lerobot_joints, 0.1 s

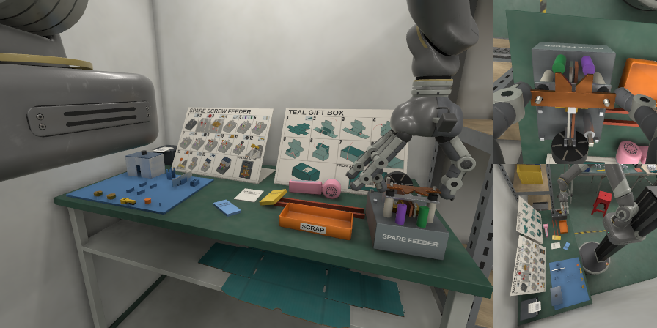R joints 61 50 21 91 -36 52 -139, 480 -429 943, 0 1 -100, -9 100 1, 91, tips 0 -60 176, 30 107 171, 0 54 178, -30 114 166. Torso joints 870. Base. Camera -99 -325 1130, 87 40 -27, 42 -91 -1
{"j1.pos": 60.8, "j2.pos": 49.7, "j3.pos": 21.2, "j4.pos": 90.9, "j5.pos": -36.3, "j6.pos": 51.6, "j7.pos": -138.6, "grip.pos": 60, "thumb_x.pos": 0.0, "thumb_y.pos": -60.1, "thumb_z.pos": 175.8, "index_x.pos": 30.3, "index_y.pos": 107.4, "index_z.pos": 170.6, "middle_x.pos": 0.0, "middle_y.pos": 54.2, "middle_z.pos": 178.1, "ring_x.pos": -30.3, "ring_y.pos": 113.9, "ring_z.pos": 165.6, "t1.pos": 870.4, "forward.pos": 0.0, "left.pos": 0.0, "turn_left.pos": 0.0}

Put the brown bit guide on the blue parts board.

{"j1.pos": 61.5, "j2.pos": 48.3, "j3.pos": 21.9, "j4.pos": 90.8, "j5.pos": -35.8, "j6.pos": 53.6, "j7.pos": -139.7, "grip.pos": 50, "thumb_x.pos": 0.0, "thumb_y.pos": -50.6, "thumb_z.pos": 175.9, "index_x.pos": 30.3, "index_y.pos": 108.4, "index_z.pos": 169.6, "middle_x.pos": 0.0, "middle_y.pos": 41.6, "middle_z.pos": 177.3, "ring_x.pos": -30.3, "ring_y.pos": 105.9, "ring_z.pos": 170.6, "t1.pos": 870.5, "forward.pos": 0.0, "left.pos": 0.0, "turn_left.pos": 0.0}
